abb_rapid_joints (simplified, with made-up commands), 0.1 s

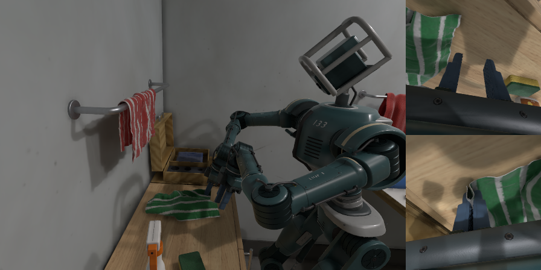R joints 77 40 -101 110 53 -75 90, 461 -152 22, 33 -6 -94, 19 98 0, 3. L joints 72 19 -86 111 54 -100 106, 421 35 92, 33 11 -94, -30 95 0, 32. Torso joints 391. Base. Camera 513 781 585, -2 -95 -30, -100 1 3
T_ROB_R: MoveAbsJ [76.5,39.6,-100.8,110.2,53.0,-74.7,89.6], v10, fine, tool0;
T_ROB_R: g_MoveTo 2.7;
T_ROB_L: MoveAbsJ [72.4,19.3,-86.1,111.0,54.0,-100.0,105.8], v10, fine, tool0;
T_ROB_L: g_MoveTo 32.4;
Set_torso [391.2];
Set_base [0.0,0.0,0.0];

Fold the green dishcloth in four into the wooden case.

T_ROB_R: MoveAbsJ [76.8,42.0,-100.9,112.0,52.9,-73.9,87.6], v100, fine, tool0;
T_ROB_R: g_MoveTo 0.0;
T_ROB_L: MoveAbsJ [71.6,17.1,-87.0,108.4,52.7,-98.8,105.0], v150, fine, tool0;
Set_base [-0.2,-0.1,0.0];
